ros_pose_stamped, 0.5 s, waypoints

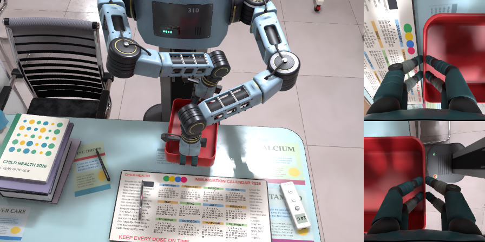R 258 66 82, -2 -26 -97, -100 8 0, 0, tips 19 -7 130, 19 7 131, -19 7 131, -19 -7 131. L 493 47 82, 0 0 -100, -100 8 0, 0, tips 19 7 131, 19 -7 131, -19 -7 131, -19 7 131. Camera 1084 36 1111, -59 -2 -81, -5 100 2
right_pose: {position: {x: 0.2584, y: 0.0661, z: 0.0817}, orientation: {x: 0.671, y: -0.730, z: 0.090, w: 0.096}}
right_gripper: {position: 0.0000}
right_thumb: {thumb_x: 0.0186, thumb_y: -0.0071, thumb_z: 0.1298}
right_index: {index_x: 0.0186, index_y: 0.0071, index_z: 0.1307}
right_middle: {middle_x: -0.0186, middle_y: 0.0075, middle_z: 0.1309}
right_ring: {ring_x: -0.0186, ring_y: -0.0066, ring_z: 0.1314}
left_pose: {position: {x: 0.4933, y: 0.0473, z: 0.0823}, orientation: {x: -0.678, y: 0.735, z: -0.002, w: 0.001}}
left_gripper: {position: 0.0000}
left_thumb: {thumb_x: 0.0186, thumb_y: 0.0068, thumb_z: 0.1308}
left_index: {index_x: 0.0186, index_y: -0.0074, index_z: 0.1311}
left_middle: {middle_x: -0.0186, middle_y: -0.0072, middle_z: 0.1309}
left_ring: {ring_x: -0.0186, ring_y: 0.0070, ring_z: 0.1307}

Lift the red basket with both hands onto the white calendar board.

right_pose: {position: {x: 0.3623, y: 0.0281, z: 0.1019}, orientation: {x: 0.842, y: -0.522, z: 0.113, w: 0.071}}
right_thumb: {thumb_x: 0.0186, thumb_y: 0.0053, thumb_z: 0.1230}
right_index: {index_x: 0.0186, index_y: -0.0159, index_z: 0.1172}
right_middle: {middle_x: -0.0186, middle_y: -0.0158, middle_z: 0.1173}
right_ring: {ring_x: -0.0186, ring_y: 0.0186, ring_z: 0.1164}
left_pose: {position: {x: 0.5738, y: 0.1323, z: 0.1027}, orientation: {x: -0.849, y: 0.529, z: -0.002, w: 0.000}}
left_gripper: {position: 0.0006}
left_thumb: {thumb_x: 0.0186, thumb_y: -0.0085, thumb_z: 0.1231}
left_index: {index_x: 0.0186, index_y: 0.0159, index_z: 0.1179}
left_middle: {middle_x: -0.0186, middle_y: 0.0155, middle_z: 0.1179}
left_ring: {ring_x: -0.0186, ring_y: -0.0135, ring_z: 0.1184}
